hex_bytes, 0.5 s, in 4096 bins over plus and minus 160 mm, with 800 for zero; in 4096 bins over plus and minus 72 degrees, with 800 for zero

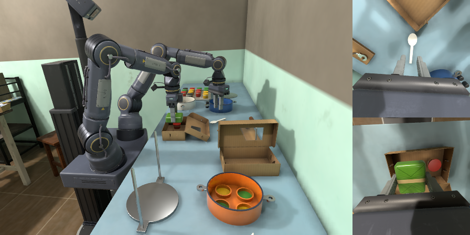R -32 361 901, 0 100 0, 12 0 99, 66. L 202 367 1026, 0 100 0, -53 0 85, 27. Base. Camera 457, -2 38 93, 100 6 0

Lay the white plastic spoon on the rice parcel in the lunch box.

7FE7EE90D8008008006DB7FD809920800800800C0B800800800
